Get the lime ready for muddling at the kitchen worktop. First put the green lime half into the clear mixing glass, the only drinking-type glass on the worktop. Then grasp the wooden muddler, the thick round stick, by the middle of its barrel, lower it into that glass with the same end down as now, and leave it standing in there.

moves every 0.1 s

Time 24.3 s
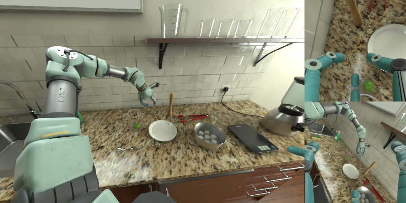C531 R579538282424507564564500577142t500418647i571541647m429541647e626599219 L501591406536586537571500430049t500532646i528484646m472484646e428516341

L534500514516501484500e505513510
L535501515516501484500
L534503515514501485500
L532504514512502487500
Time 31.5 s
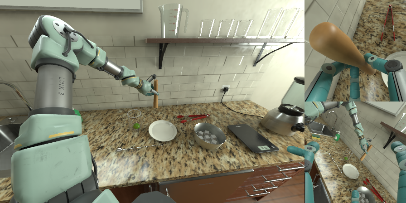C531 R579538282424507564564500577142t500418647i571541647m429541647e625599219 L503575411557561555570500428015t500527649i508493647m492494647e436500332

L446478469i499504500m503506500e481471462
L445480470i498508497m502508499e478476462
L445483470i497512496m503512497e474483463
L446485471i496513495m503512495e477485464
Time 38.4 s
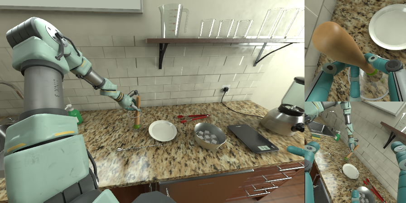C531 R579538282424507564564500577142t500418647i571541647m429541647e625599219 L473599398548578541568496427015t500529650i509496648m494496647e428500329

L499498498t500510499i505497500m495497500
L499498498500499500500t500513501
Lt500514501i505497500
Lt500514500i505497500m495497501
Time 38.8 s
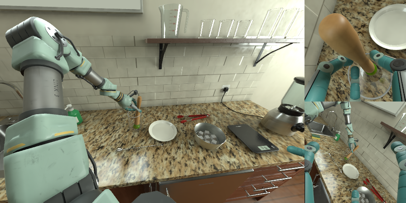C530 R579538282424507564564500577142t500418647i571541647m429541647e626599219 L473599398548578541569496427030t500542650i513494647m489493647e428500329

Lt500509498i505496499m497499500
Lt500507498
Lt500507497i506496500
Li507495501
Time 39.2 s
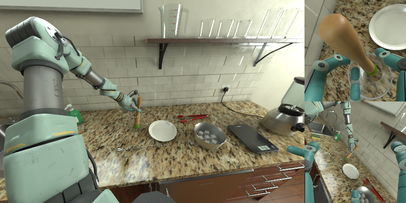C530 R579538282424507564564500577142t500418647i571541647m429541647e625599219 L473599398548578541569496427043t500553647i519490647m487492647e428500329

Li508495501
L500499499i508495501
Li508495501
Li508495501
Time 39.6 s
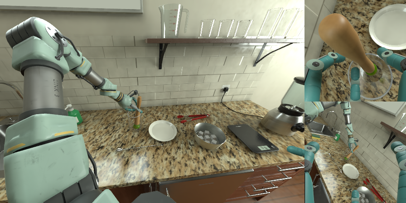C530 R579538282424507564564500577142t500418647i571541647m429541647e625599219 L473599398548578541569496427052t500555647i528484648m487492647e428500329

Li508495500
L499497498t500499500i508495500
L496494496501501500500i508496500
L491490493i508495499
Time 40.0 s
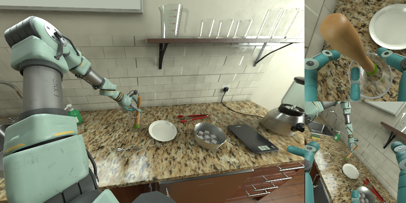C531 R579538282424507564564500577142t500418647i571541647m429541647e625599219 L472598398548577541568496427059t500554647i537479648m487492647e428500329

L483484487i508496499
L476478481i508496499
L470472476i506496499
L467469473
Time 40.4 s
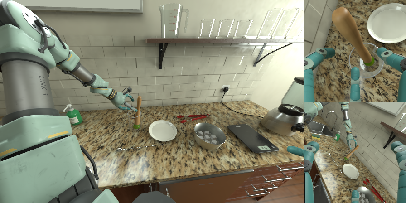C531 R579538282424507564564500577142t500418647i571541647m429541647e626599219 L464591392548577541568496427065t500554647i545474647m487492647e425495322

L466469472
L468470472
L472473475e497482470
L476476478e493487473
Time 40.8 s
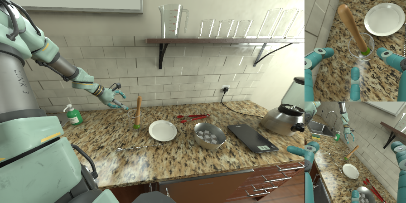C530 R579538282424507564564500577142t500418647i571541647m429541647e626599220 L454582383548577541568496427066t500554647i547473647m487492647e423487310

L481482483e490493478
L486487488e490497484
L492493493e494500492
Le498500497
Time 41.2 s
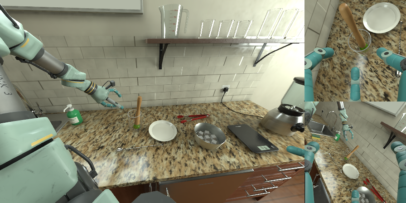C530 R579538282424507564564500577142t500418647i571541647m429541647e626599220 L449578380548577541568496427066t500554647i547473647m487492647e420485303

L499498498
hold
hold
hold
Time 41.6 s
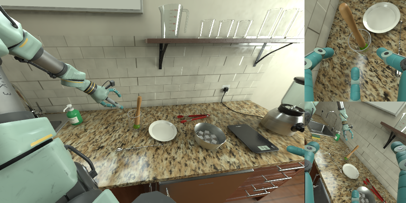C530 R579538282424507564564500577142t500418647i571541647m429541647e626599219 L449578379548577541568496427066t500554647i547473647m487492647e419485302

hold
hold
hold
hold
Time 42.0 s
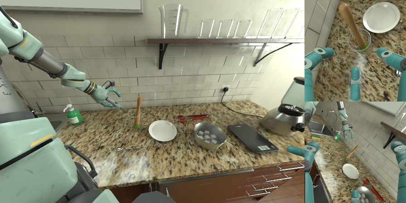C530 R579538282424507564564500577142t500418647i571541647m429541647e626599220 L449578379548577541568496427066t500554647i547473647m487492647e419485302

done
